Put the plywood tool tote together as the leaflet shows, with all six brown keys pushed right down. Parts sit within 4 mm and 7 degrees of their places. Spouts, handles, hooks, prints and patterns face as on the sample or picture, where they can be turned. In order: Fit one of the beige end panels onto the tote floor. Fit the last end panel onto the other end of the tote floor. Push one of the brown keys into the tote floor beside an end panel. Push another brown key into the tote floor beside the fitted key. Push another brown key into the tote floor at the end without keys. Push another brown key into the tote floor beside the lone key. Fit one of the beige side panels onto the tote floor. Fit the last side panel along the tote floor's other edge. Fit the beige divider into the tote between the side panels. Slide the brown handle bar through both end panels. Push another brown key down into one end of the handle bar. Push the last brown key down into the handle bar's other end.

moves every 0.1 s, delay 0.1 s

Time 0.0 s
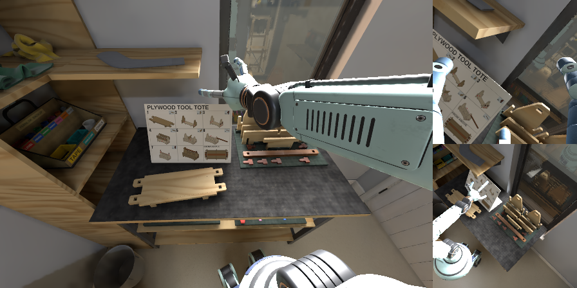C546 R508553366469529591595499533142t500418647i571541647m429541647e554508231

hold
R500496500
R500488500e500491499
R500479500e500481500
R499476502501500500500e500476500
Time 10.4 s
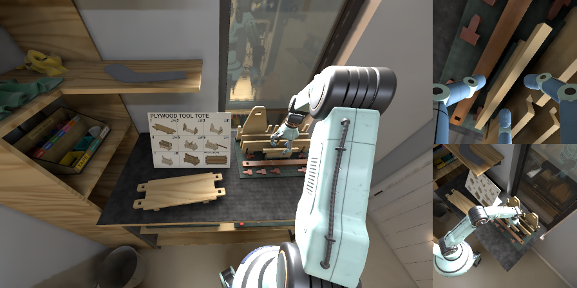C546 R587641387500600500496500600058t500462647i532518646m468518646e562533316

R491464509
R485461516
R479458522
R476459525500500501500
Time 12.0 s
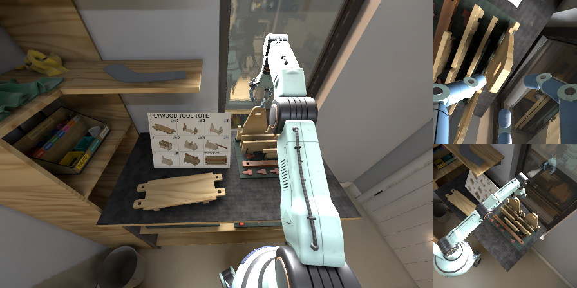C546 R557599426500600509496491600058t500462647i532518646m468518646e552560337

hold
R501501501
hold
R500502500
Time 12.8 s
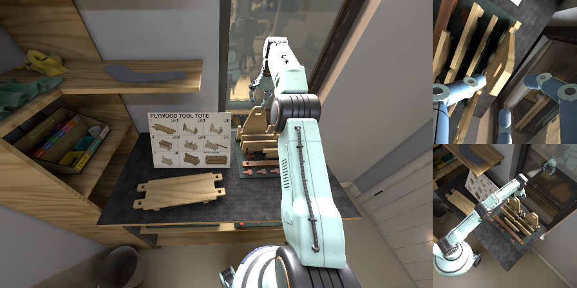C546 R558604426500600509496491600058t500462647i532518646m468518646e551555335

R500533500
R500533500
R500528500
R500521500
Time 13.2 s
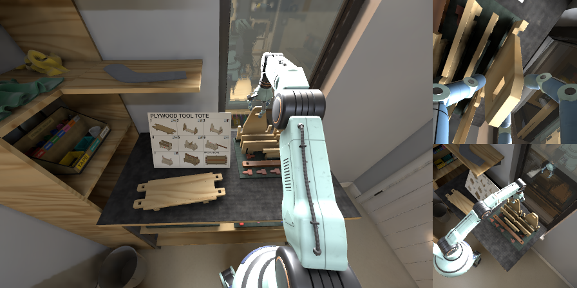C546 R558618426500600509496491600058t500462647i532518646m468518646e551554334

R500516499
R500512500
hold
R500501500
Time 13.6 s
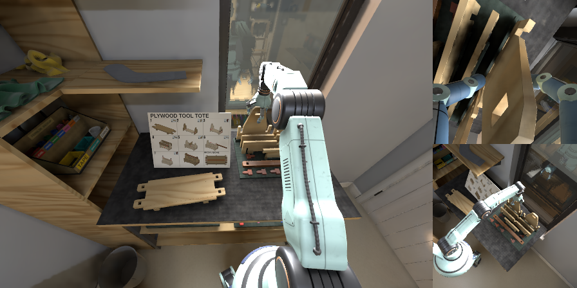C546 R558624426500600509496491600058t500462647i532518646m468518646e551554334

hold
hold
Rt500510500i492496501m508496501
Rt500512500i490495501m510495501
Rt500513500i490494500m510494500
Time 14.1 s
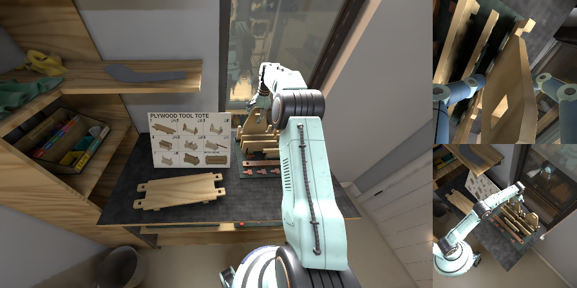C546 R558624426500600509496491600050t500468647i529517647m471517647e551554334

Rt500513500i489493500m511493500
Rt500512500i489493500m511493500
Rt500506498i492495497m508495497
Rt500516492i479488488m521488488
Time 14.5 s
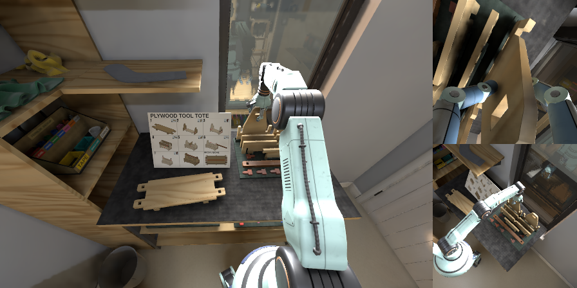C546 R558624426500600509496491600020t500483647i516509647m484509647e551554334

Rt500520488i476486483m524486483
R500496500t500525485i475484480m525484480
R500487500t500527484i478484481m522484481
R500478500501499500500t500526484
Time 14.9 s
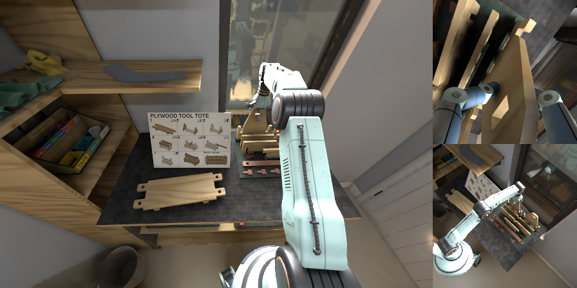C546 R558623426500600508496492600006t500484646i505507642m494507642e551554334

R499472498501497500500i480484482m521484482
R496469495502494500500t500525485m520485482
R492465491504490501500t500524485i481485483m519485483
R489462486505486501500t500524486i481485484
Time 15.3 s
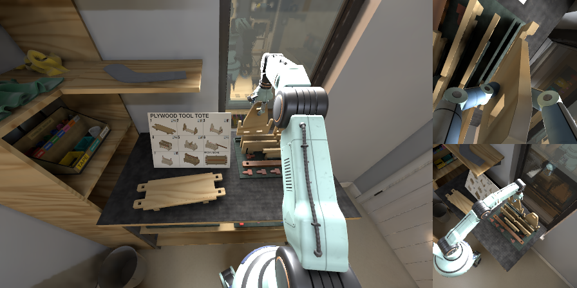C546 R556611424499599511489489599005t500485646i505507642m495507642e550547329

R487463482504484500500m519485484
R486467478502482498500
R486475475501482497500
R487482474500483497500i482486484m518486484
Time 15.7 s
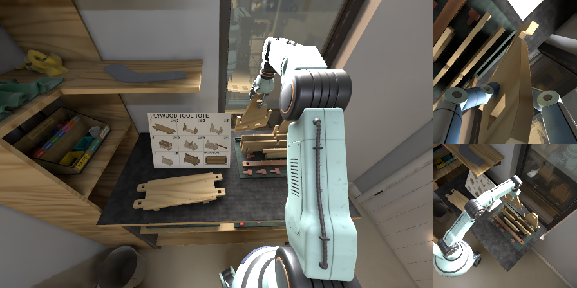C546 R550596415497599516462484591005t500485646i505507642m495507642e547533318

R487487472498483496500t500523486i482486485m518486485
R487491470497482495500
R486495469497482495500
R485497466496482496500
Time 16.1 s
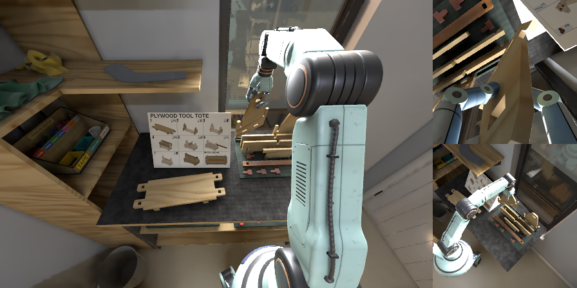C546 R545592404500599513441489580006t500484646i505507642m495507642e544524307

R483499465496483497500
R482501463496483497500
R482503462497482498500
R481504462497482499500
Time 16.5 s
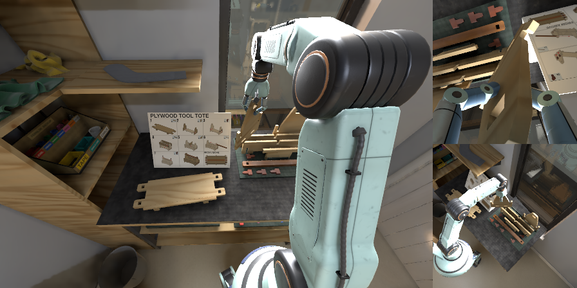C546 R538593388502600509422496562006t500484646i505507642m495507642e541517295

R480505460497482499500
R480507461497482500500
R481510462496482500500
R482513464496483500500
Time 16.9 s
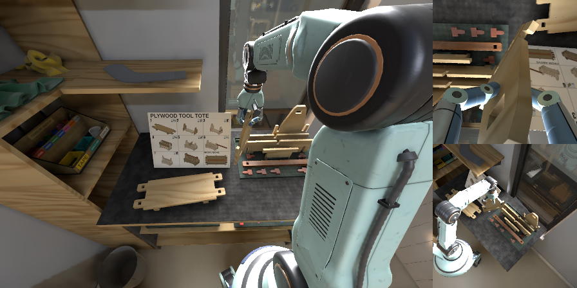C546 R529596371501600506408499539006t500484646i505507642m495507642e540512283

R482516466497482501500
R482518468498482501500
R484520471498482501500
R485522473498482501500
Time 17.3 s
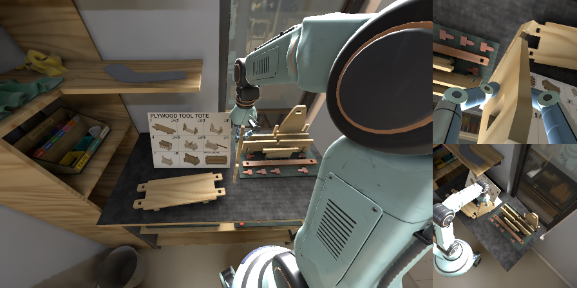C546 R521604357500600502401500513006t500484646i505507642m495507642e540510276

R486522476498483502500
R488523480499485502500
R491524485499489501500
R495522491499494500500
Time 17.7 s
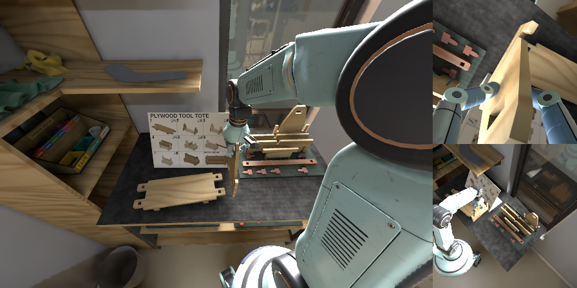C546 R515614347498600500401498489006t500484646i505507642m495507642e539509275

R497520497
R499514500
R500507500
hold
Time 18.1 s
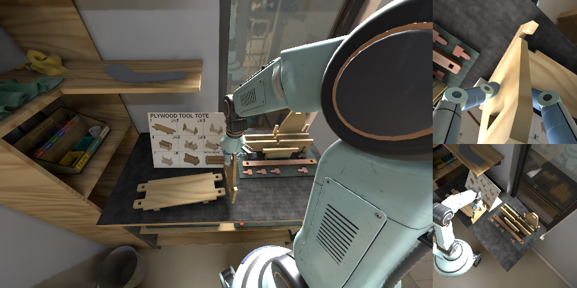C546 R514622345498600499401498485006t500484646i505507642m495507642e538510278

hold
R500498500
hold
R499499500
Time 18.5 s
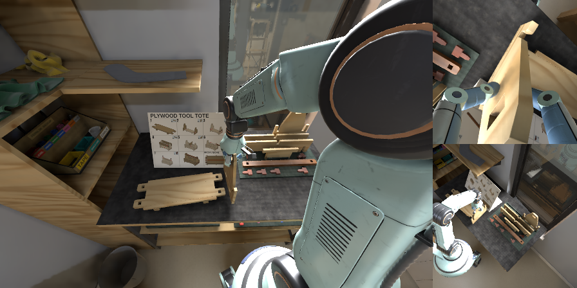C546 R514622345498600499401498486006t500484646i505507642m495507642e538510278

R495502499
R490505499501500499500
R489508499501499498500
R491509498
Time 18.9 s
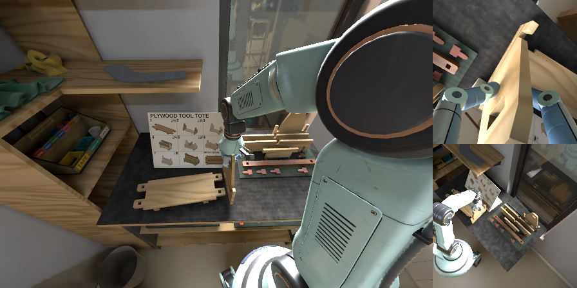C546 R511624345499600500401499486006t500484646i505507642m495507642e537511279

R493507498500500499500
R494504499
R495502499
R497501499
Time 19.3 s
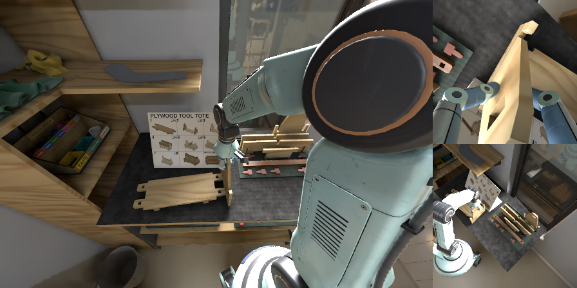C546 R508627345500600500401500485006t500484646i505507642m495507642e535512281

R498501500500500501500
R499501500
R498500500500500502500
R497498499500500503500
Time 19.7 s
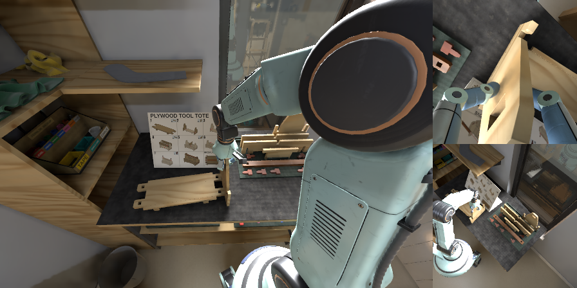C546 R508627345499600500401499485006t500484646i505507642m495507642e535512281

R495497499499500503500
R493497499499500503500
R491498499500500503500
R491498498500500503500
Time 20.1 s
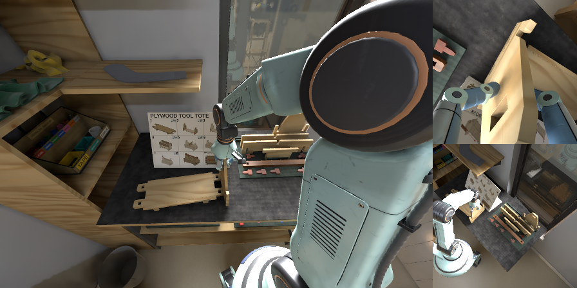C546 R505627344495600500401495485006t500485646i505507642m495507642e535512281

R494498498
Rt500523487
hold
hold
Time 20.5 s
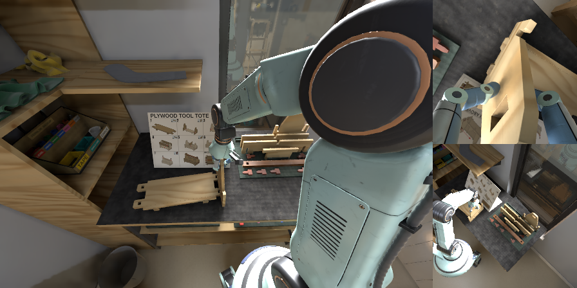C546 R503627344493600499401493485006t500485646i505507642m495507642e535512281

R498498500499500502500
R494497500499500503500
R491498500
R489499498500500501500
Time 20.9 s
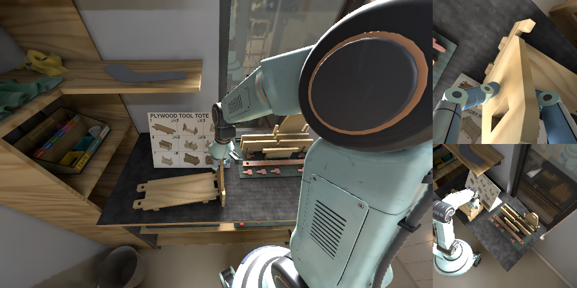C546 R501626344491600499402491485006t500485646i505507642m495507642e535512281

R490499498t500522487i483486485m517486485
R492499498
R496500499
hold
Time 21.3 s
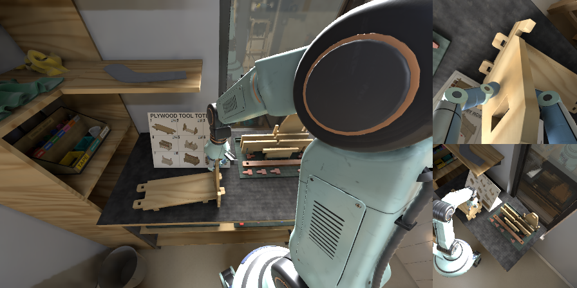C546 R497627343491600499402490485006t500485646i505507642m495507642e534512282

hold
R500498500
hold
R503498500499500503500
R506498501499500507500
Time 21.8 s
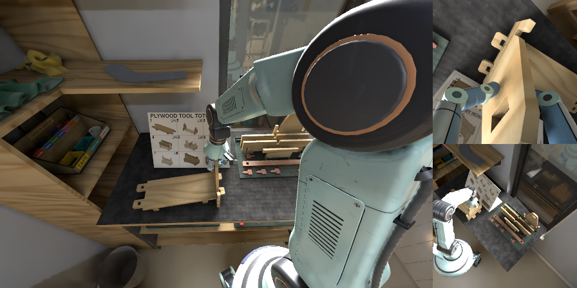C546 R498627343489599498402489485006t500485646i505507642m495507642e534512282

R508496501499500510500
R509494501499500510500
R508491501499500509500
R506488501499499507500
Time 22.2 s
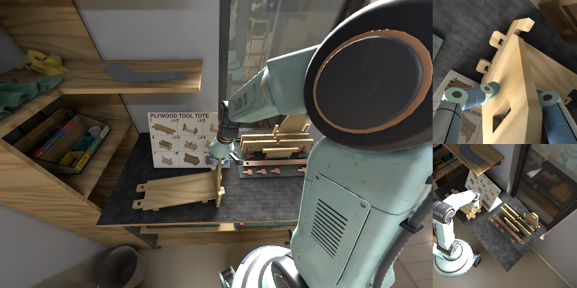C546 R500625344477597497404477486006t500485646i505507642m495507642e537511280

R503483500
R501479500t500523487i482485484m518485484
R500479499499500501500
R500483500t500524486
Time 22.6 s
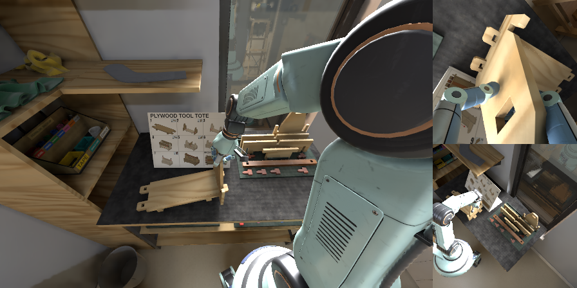C546 R502617344474597496405474485007t500484646i505507642m495507643e539510276

R500489500m518485484
hold
hold
hold
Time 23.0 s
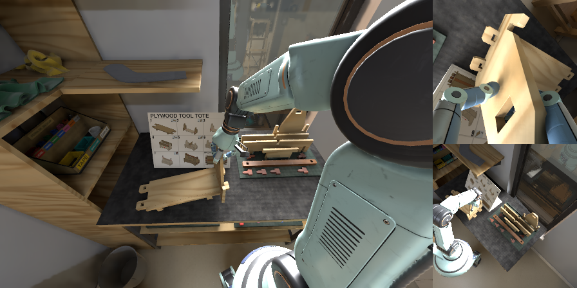C546 R501615344475597496405474485007t500484646i505507642m495507643e539510275

hold
R503490500500500504500
R508483499499501505500
R515480498499502507500
R523481497498502508500
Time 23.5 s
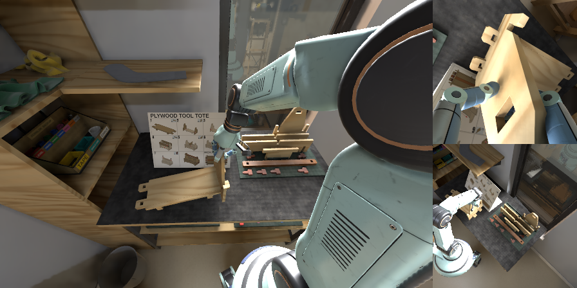C546 R504611344472596496405472486007t500484646i505507642m495507643e541509272

R531484496498502507500
R538487495499501506500
R542491495499501504500
R544493494499501502500
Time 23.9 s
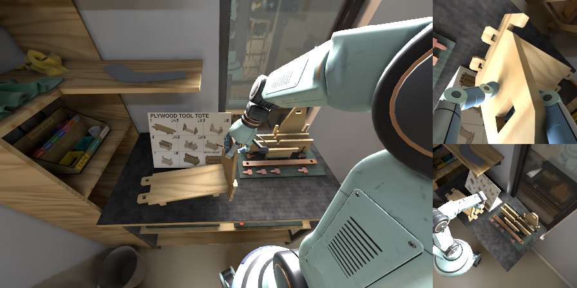C546 R518605342465594496407465488007t500484646i505507642m495507643e544507266

R543496494499501502500m518484484
R544497494499502502500
R544497494
R544497494499502502500t500525485
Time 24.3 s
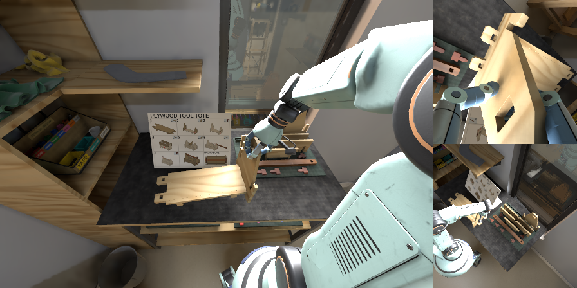C546 R536604339465594497407465491007t500483646i506507642m495507642e544507265

R545498494
R544498493499502502500
R544499493t500526485
R544499493500502501500
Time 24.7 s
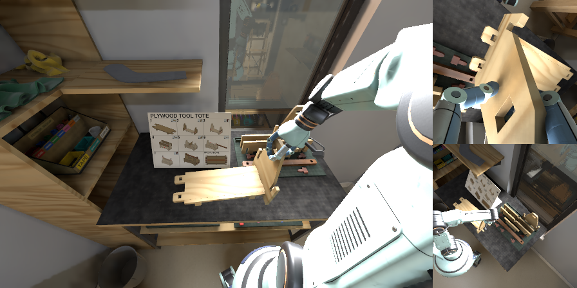C546 R558604336465594498407465493007t500483646i506507642m495507642e546508267

R544499494
R544499493499502502500
R544499493
R544499493499502502500
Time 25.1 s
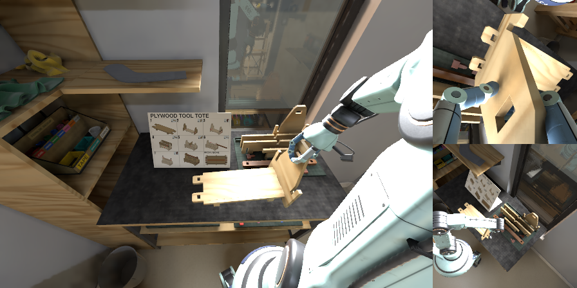C546 R575604334465594499406465496007t500483646i506507642m495507642e551508271

R544500493
R543501492499502502500
R542504492
R542507493500502502500
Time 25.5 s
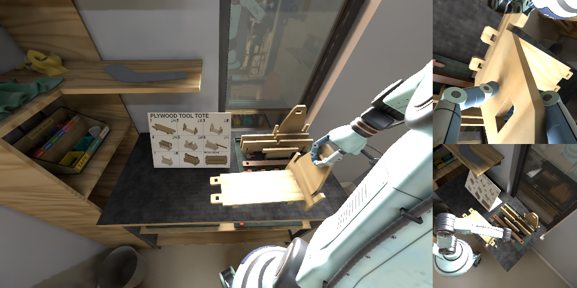C546 R593605331466594500406466499007t500483646i506507642m495507642e559510277

R539510494
R533512494
R526514495499501502500
R518513496
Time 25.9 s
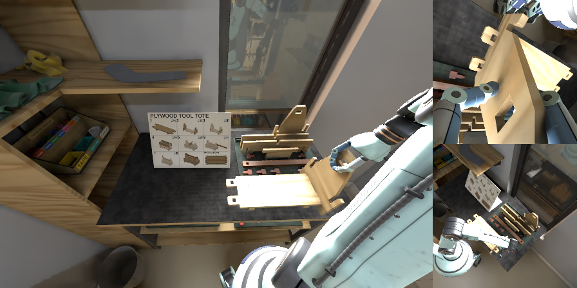C546 R609610328466594500406466500007t500483646i506507642m495507642e569514281

R510512498
R504509499
R500504500
R500500500m517484484
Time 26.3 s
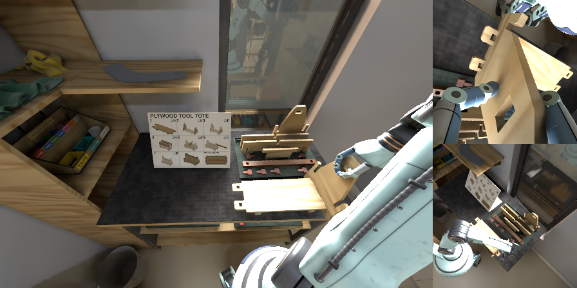C546 R613615327466594500406466501007t500483646i506507642m495507642e572515283

hold
R500498499500500504500
hold
hold
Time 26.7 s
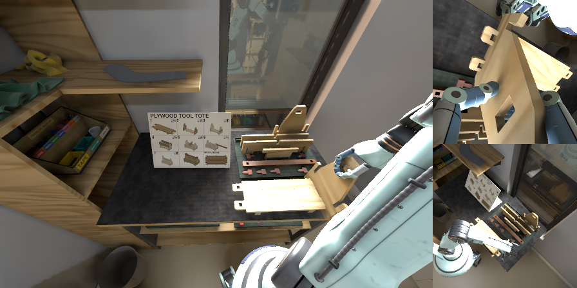C546 R613616327465594500406465501007t500483646i506507642m495507642e573515283

R500498500500500503500
hold
hold
hold
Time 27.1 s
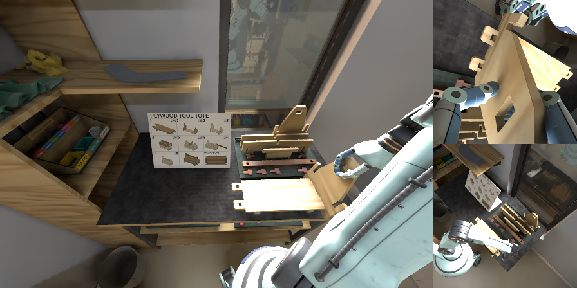C546 R613616327465594500406465501007t500483646i506507642m495507642e573515283

R500505499500500504500
R500512499
R500516499499500504500
R500514499
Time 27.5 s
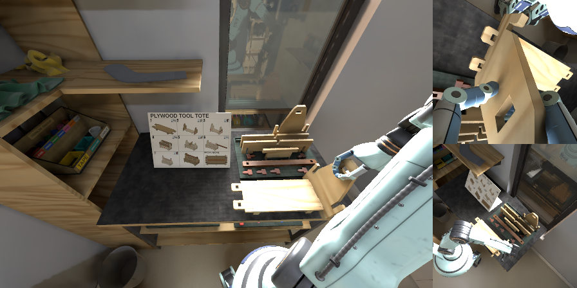C546 R613619327464593500407464501007t500483646i506507642m495507642e575517285

R499511499
R499508500
R499506500
R499505500500500501500t500526484i482485485m516483485
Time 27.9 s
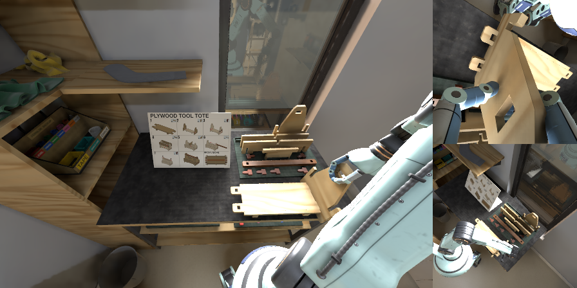C546 R613625327463593500407463501007t500483646i506507642m495507642e577518286

R497502499500500498500
R495499499501500495500
R493498499500500492500
R492498500500500489500
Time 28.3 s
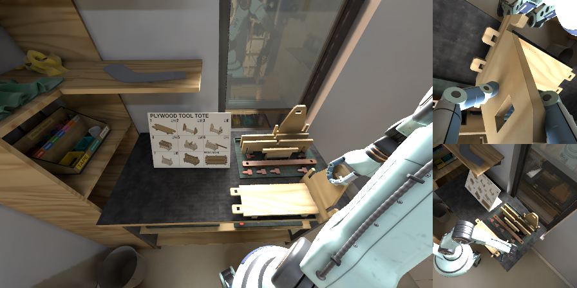C546 R611626327470595500405470501006t500484646i505507642m495507643e572516284

R492498500500500489500
R493498499500500490500i482486484
R495499500500500492500
R497499500501500495500
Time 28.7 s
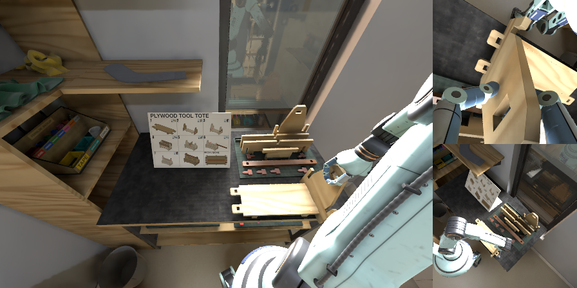C546 R609626326486599500401486501006t500484646i505506642m495506642e564512281

R498499500m515485486
R499499500500501499500
hold
R500498500500500499500
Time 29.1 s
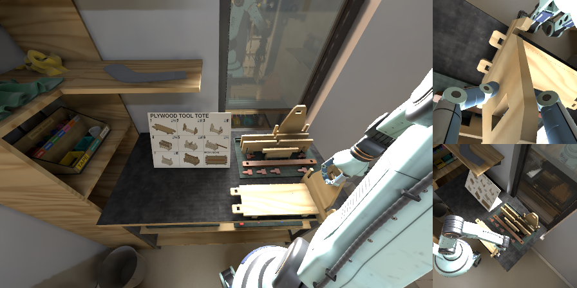C546 R608627327490599501401490501005t500484646i505506642m495506642e563512280

R500498500500500499500
hold
hold
R500500500500500499500t500521489i486489489m513489490
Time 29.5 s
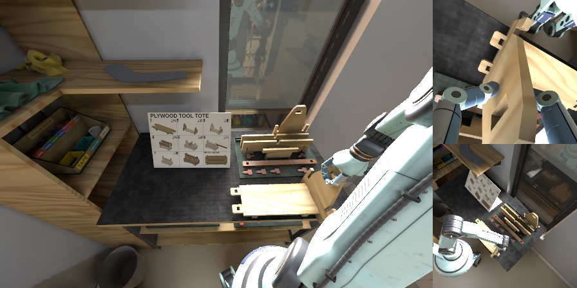C546 R608626327491600501400491501005t500484646i505506642m495506642e562512280

Rt500507497i495496497m504496497
Rt500499500i501500500m499500500
Rt500497500i503501500m497501500
Rt500496499i504502500m496502500
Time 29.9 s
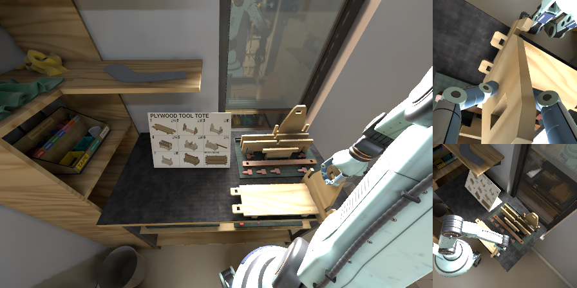C546 R608627327491600501400491501009t500481647i507507643m493507643e562512280

Rt500484499i517509502m483509502
Rt500480500i522511504m478511504
Rt500487500i519509503m481509503
Ri512505501
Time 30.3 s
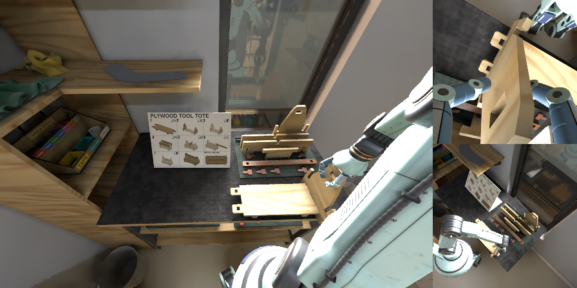C546 R608626327491600501400491501046t500464646i524515646m476516646e562512280

Rm495502500
Ri503501500m497501500
hold
R500498500i501500501
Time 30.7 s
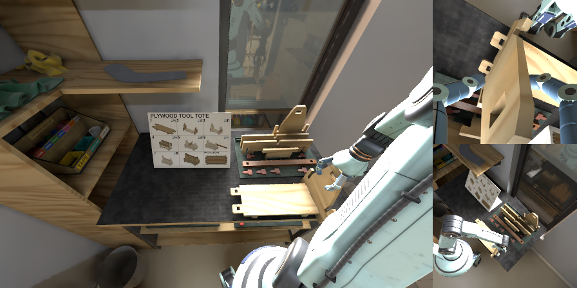C546 R608626327491600501400491501059t500462646i532519646m468519646e562512280

R500488500
R500476499
R500467499
R501462500
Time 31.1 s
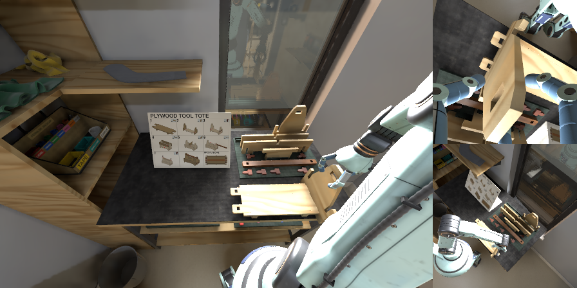C546 R608617326492600501400492501059t500462646i533519647m468519646e558510276

R500464502500504500500
R500467504499509500500
R500477506499514500500
R500487508499517500500
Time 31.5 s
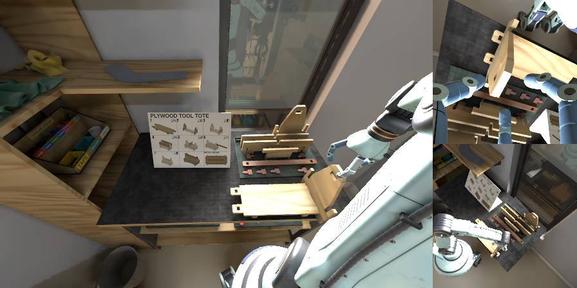C546 R608604328492600501401492514059t500462646i533519647m468519646e555509272

R500492509499518500500
R500494509500519500500
R500495510500519500500
R499495510500519500500
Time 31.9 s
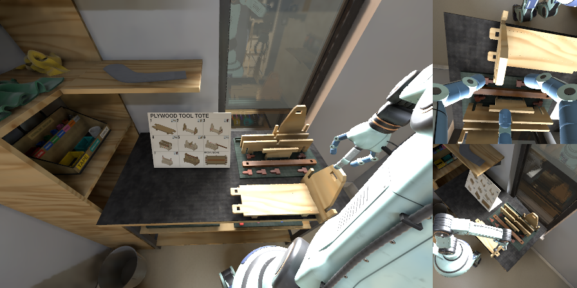C546 R608601332493600503409492541059t500462646i533519647m468519646e555509273

R499495511500519500500
R499496512500519500500
R500497513499519501500
R500497513499519501500
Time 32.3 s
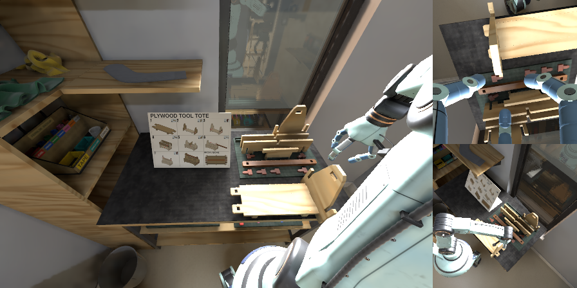C546 R608599337493600504424492565059t500462646i533519647m468519646e556509275

R500497513500519500500
R499498513501519500500
R499498514500519500500
R499498514500519500500
